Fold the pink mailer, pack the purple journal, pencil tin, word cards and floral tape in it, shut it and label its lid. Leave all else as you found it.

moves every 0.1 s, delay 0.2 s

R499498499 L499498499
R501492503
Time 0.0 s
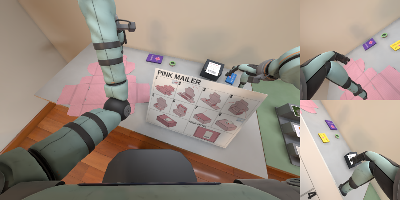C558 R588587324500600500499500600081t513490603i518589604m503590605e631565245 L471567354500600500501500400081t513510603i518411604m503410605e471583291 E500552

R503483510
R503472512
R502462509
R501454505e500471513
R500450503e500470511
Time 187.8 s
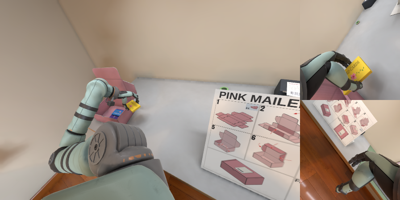C538 R598588170500600500536500593066t513500604i518578606m503579605e541557097 L448590361502600501426503433050t513493604i518430605m503430605e400582289 E571534

L452500519500484501500
L455503524500484501500e501502504
L459508527500484500500e504506511
L464514527501484500500e506510511
L477522519501489501500e508515507
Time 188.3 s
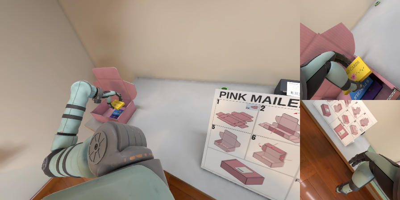C538 R598587170500600500536500593066t513500604i518578606m503579605e541557097 L423591372502600501448502415050t513493604i518430605m503430605e399581289 E571534

L490530510500494501500e511522502
L497534504e513525499
L501534501e514525497
L501526500
L500517500t501488500i499508500m500505500
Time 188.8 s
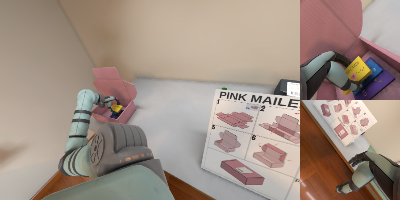C538 R598588170500600500536500593066t513500604i518578606m503579605e541557097 L417608378501600502458502409050t513493604i518430605m503430605e406592290 E571534

L500508500t500496500i500503500m500502500
Lt500501500i500499500m500499500
Lt500501500m500498500
Lt500501500i500498500m500498500
L499499500t500502500i500498500m500497500
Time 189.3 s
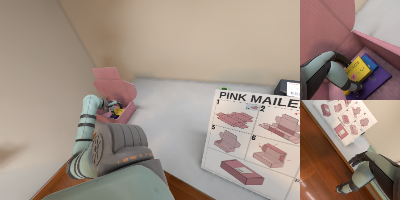C538 R598588170500600500536500593066t513500604i518578606m503579605e541557097 L417613378501600502458502409054t513495604i518429605m503428605e408596290 E571534

Lt500505500i500494500m500495500
Lt500506500i500493500m500494500
Lm500495500
Lt500502500
hold
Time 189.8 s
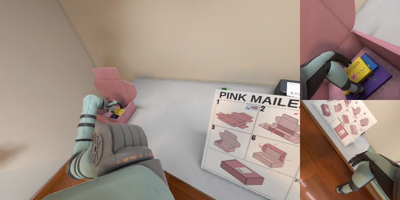C538 R598588170500600500536500593066t513500604i518578606m503579605e541557097 L417613378501600502458502409067t513501604i518421605m503421605e408596290 E571534

hold
L499484499
L500468498
L503460494500502500500e486477500
L509461490500503500500e488478500
L520469482500507500500
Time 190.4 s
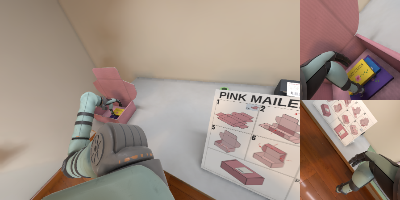C538 R598588170500600500536500593066t513500604i518578606m503579605e541557097 L418605377501600502457502410068t513501604i518421605m503421605e403588290 E571534

L530478476500511499500
L536484474500512499500
L541488476500513499500
L544491481500513499500e499496503
L546492486499512499500e500496512
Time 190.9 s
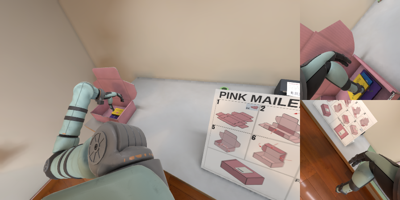C538 R598588170500600500536500593066t513500604i518578606m503579605e541557097 L432591366500600502443502418068t513501604i518421605m503421605e399581286 E571534

L548494492499512499500e501496520
L549496496500511499500e504496527
L550497501500510499500e507496534
L549498505500508499500e510496538
L548500508500507499500e514499540
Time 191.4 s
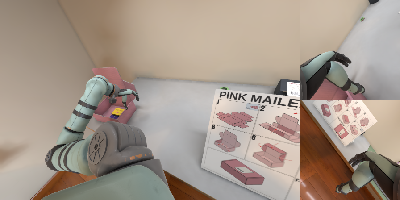C538 R598587170500600500536500593066t513500604i518578606m503579605e541557097 L459588361501600502426502432068t513501604i518421605m503421605e400578298 E571534

L548502510500506499500e518498542
L547503512500505499500e522498542
L547503515500504499500e525500541
L547503516501503499500
L546504517501502499500
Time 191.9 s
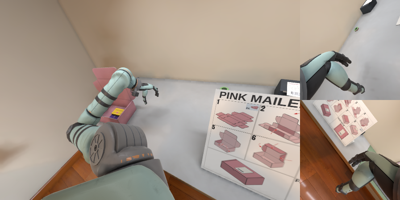C538 R598588170500600500536500593066t513500604i518578606m503579605e541557097 L488590367501600501419501442068t513501604i518421605m503421605e410576321 E571534

L545505518
L545505518e534496532
L545505519e536495530
L545506519501499499500e535492527
L545507519501497499500e537489525
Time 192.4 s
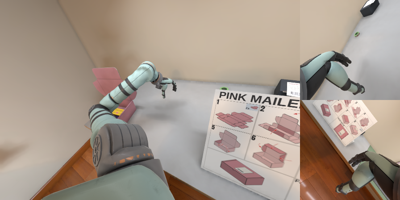C538 R598588170500600500536500593066t513500604i518578606m503579605e541557097 L511593375501600501417501444068t513501604i518421605m503421605e428572339 E571534

L546506518501496499500e539487523
L546506517501496499500e541485521
L546506517501495499500e544484519
L546506516501493499500e544489515
L546505515501492499500e549498512
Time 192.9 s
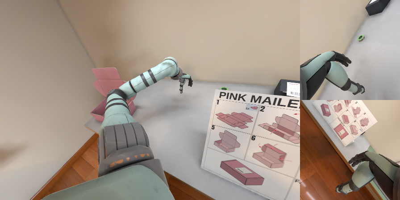C538 R597587170500600500536500593066t513500604i518578606m503579605e540557097 L536598385501600501421501439068t513501604i518421605m503421605e449564352 E571534

L546505514500491499500e552511507
L547505512500490499500e556518503
L549504509501489499500e559521498
L550504506501488499500
L551504503501486499500
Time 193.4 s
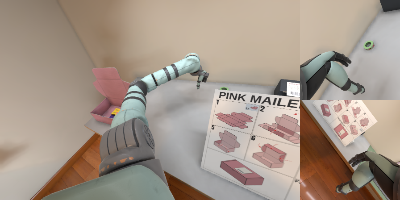C538 R597587170500600500536500593066t513500604i518578606m503579605e540557097 L562601393500600501432501427068t513501604i518421605m503421605e478569355 E571534

L551503500501485499500
L550502497502484499500
L546501495502484500500
L529500495501490500500
L510499496
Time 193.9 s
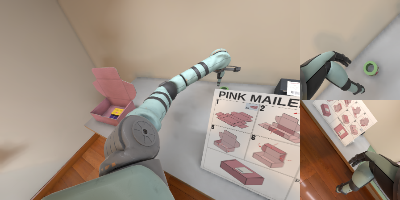C538 R597587170500600500536500593066t513500604i518578606m503579605e540557097 L589604394501600501455501411068t513501604i518421605m503421605e511570345 E571534

L501498498501499499500
hold
hold
L498513499
L496525499
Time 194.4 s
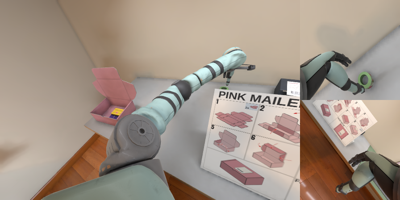C538 R597587170500600500536500593066t513500604i518578606m503579605e540557097 L594604393501600502461502408068t513501604i518421605m503421605e515570343 E571534

L496528499
L497526499
L498521499
L498514499
L499506499
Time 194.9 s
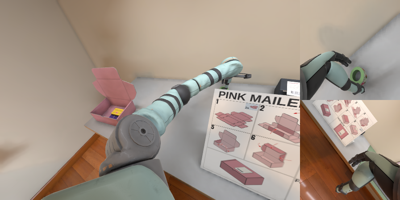C538 R597587170500600500536500593066t513500604i518578606m503579605e540557097 L593617393501600502461502408068t513501604i518421605m503421605e514576342 E571534

hold
hold
Lt500497500i500503500m500503500
Lt500491500i500509500m500508500
Lt500488500i500512500m500512500
Lt500488500i500512500m500512500
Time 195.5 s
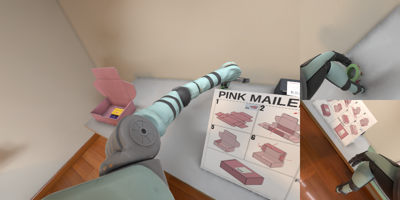C538 R597587170500600500536500593066t513500604i518578606m503579605e540557097 L593620393501600502461502408065t513500604i518423605m503422605e514577341 E571534

Lt500489500i500505500m500507500
Lt500496500i500505500m500505500
Li500502500m500501500
Lt501490499i500507499m500503499
Lt501483497i499511498m500505498
Lt501481497i499512498m500506498
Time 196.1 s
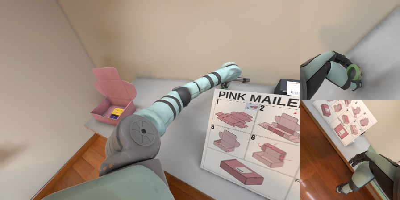C538 R597587170500600500536500593066t513500604i518578606m503579605e540557097 L593620393501600502461502408044t513490605i518434605m503434606e514576342 E571534

Lt501480497i499514498m500507499
Lm501508499
L499498500
L499492500
L498484500
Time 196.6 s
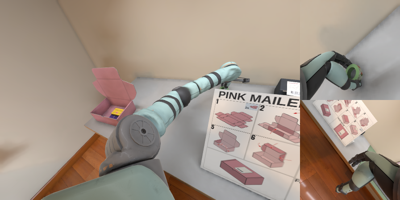C538 R597587170500600500536500593066t513500604i518578606m503579605e540557097 L593620393501600502461502408041t513489604i518436606m503436605e514576342 E571534

L498477499
L499472499
L499470499
L498472499
L499482500
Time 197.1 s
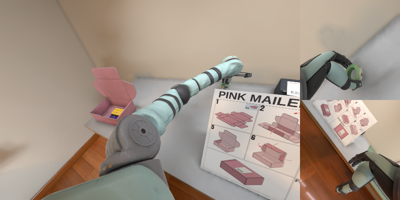C538 R597587170500600500536500593066t513500604i518578606m503579605e540557097 L593610393501600502461502408041t513489605i518436606m504436605e514572343 E571534

L499493500
hold
hold
L495482485500501500500e494497504
L492466470e488496507
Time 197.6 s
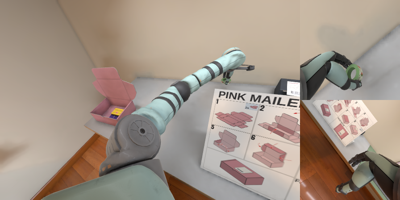C538 R597587170500600500536500593066t513500604i518578606m503579605e540557097 L593604393501600502461502408041t513489605i518436606m504436605e514571343 E571534

L490461464500502500500
L489461464500503500500
L488462465499503500500
L487462465499504501500
L486462465499505501500
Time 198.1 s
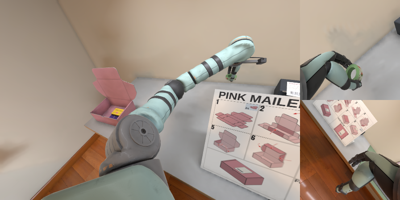C538 R597587170500600500536500593066t513500604i518578606m503579605e540557097 L588585375502600503457503410041t512489605i518436606m504436605e508569347 E571534

L484462466499505500500
L483461466499506500500
L483461466500507501500e495473506
L484461466500507501500e492463507
L483461467499507501500e490459506
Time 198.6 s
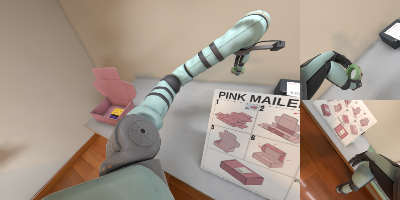C538 R597588170500600500536500593066t513500604i518578606m503579605e540557097 L580563355502600503446503416041t512489605i518436606m504436605e505560350 E571534

L482461467499508500500e490458503
L484463470499508500500e492462500
L489477481e496478499
L495491493
hold
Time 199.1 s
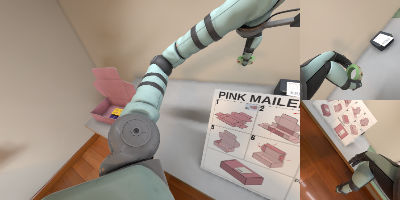C538 R597588170500600500536500593066t513500604i518578606m503579605e540557097 L573548342502600503438503422041t512489605i518436606m504436605e500541352 E571534

hold
R498497500 L499498500
R497492499e500493500 L497491499e493484499
R497484499500500499500e499480500 L496482499e486466497
R497476499e497466500 L496474499500500499500e485458495
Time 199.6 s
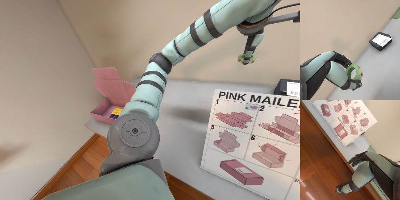C538 R597587170500600500536500593066t513500604i518578606m503579605e540557097 L573547341501600502438502422041t513489605i518436606m504436605e498538352 E571534

R497473499e498460500 L497472499e489459494
R498471500e499459501 L499471500e493463494
R500473500e499462501 L500474501e495468494
R500479500e499470501 L501481500e496476496
R500482500e500475501 L501483500e498478496
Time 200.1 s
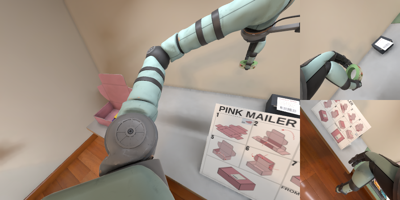C537 R605588172501600500537500593066t513500604i518578606m503579605e547551100 L582547344502600502437503422041t512489605i518436606m504436605e502531352 E572534

R500484500e500477501 L500484500e497477496
R499490499500500500500e501484501 L499491501e497481497
Re502493501 L500498500e499493499
R499499500 Le503499499
hold
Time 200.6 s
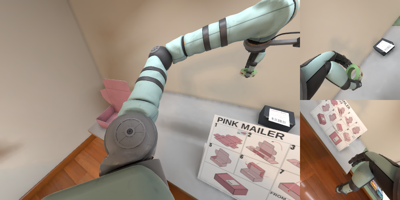C536 R611592174500600500537500593066t513500604i518578606m503579605e552551102 L588552345502600502437503422041t512489605i518436606m504436605e506531352 E572534

hold
R499497500500500500500 L498497500500500500500
L497497500 B499501502
B494507509
R497498500 B485517519
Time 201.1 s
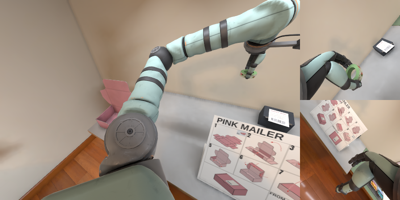C536 R611592174500600500537500593066t513500604i518578606m503579605e551551102 L588552345501600502437503422041t512489605i518436606m504436605e505531352 E571534

B476526530
Lt502479496i500513497m500506498 B469533541
B464539548
B460543553
B457545556
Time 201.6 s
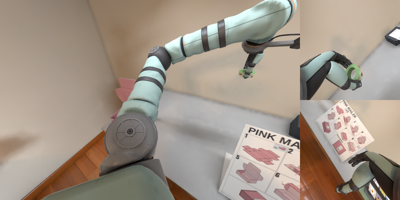C536 R610592174500600500537500593066t513500604i518578606m503579605e550550102 L587552346502600502437503422041t513489605i518436605m503436605e503531352 E571534

B457545556
B459543553
B463538548
B469532541
B477525531
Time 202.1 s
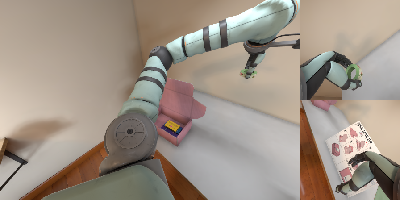C537 R611591174500600499537501593066t513500604i518578606m503579605e552551101 L588552345502600502437502422041t513489604i518436605m503436605e506531351 E572534

B485517520
B494508509
B497507507
B495515514
B491527525
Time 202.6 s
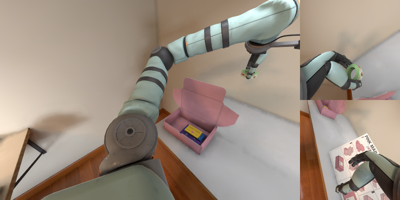C536 R611592174500600500537500593066t513500604i518578606m503579605e552551102 L589552345501600502437503422041t513489604i518436605m503436605e506531352 E572534

B487538536
B483548544
B480554550
B478558554
B478558555
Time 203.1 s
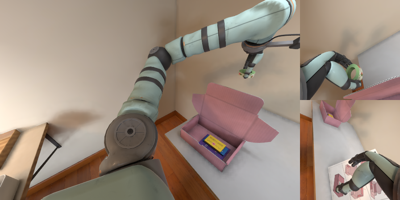C536 R610591174500600499537500593066t513500604i518578606m503579605e551550101 L587552346502600502437502422041t513489604i518436605m503436605e504531352 E571534

B479556553
B480552550
B482546544
B486538535
B491527525
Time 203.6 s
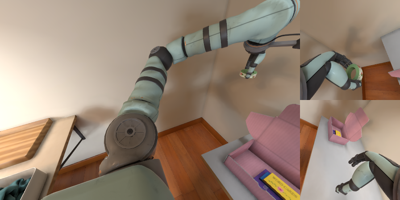C537 R611591174500600499537501593066t513500604i518578606m503579605e552551101 L588552345502600502437502422041t513489604i518436605m503436605e505531351 E571534

B495515514
hold
hold
hold
hold
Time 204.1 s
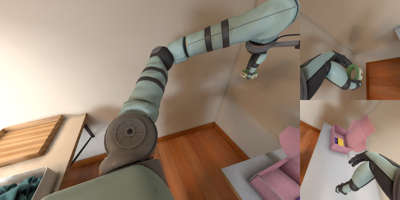C536 R611592173500600500537500593066t513500604i518578606m503579605e551551101 L588552345501600502437503422041t513489604i518436605m503436605e506531351 E572534

hold
hold
hold
hold
hold
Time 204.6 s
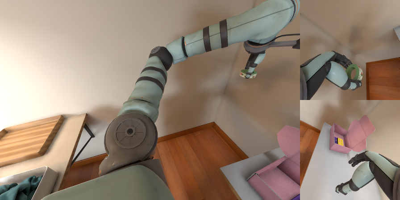C536 R611592174500600500537500593066t513500604i518578606m503579605e551551101 L588552345502600502437503422041t513489604i518436605m503436605e505531352 E571534

hold
E495500
E476502
E447505
E413509
